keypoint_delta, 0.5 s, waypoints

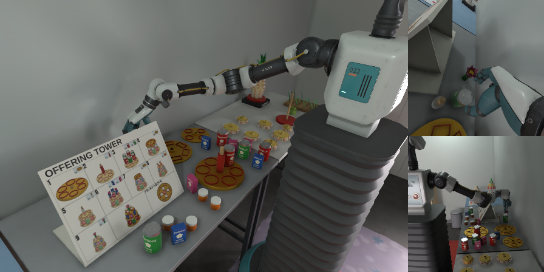R -239 578 957, 1 100 -1, -86 0 -52, 68, tips 15 5 125, 24 88 126, 6 88 125, -10 40 66, -22 40 60. Base. Camera 721, 3 50 86, 100 -6 0

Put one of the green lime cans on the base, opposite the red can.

R499570502505500505497501499t500500500i500500500m500500500r500500500l500500499 B500500500
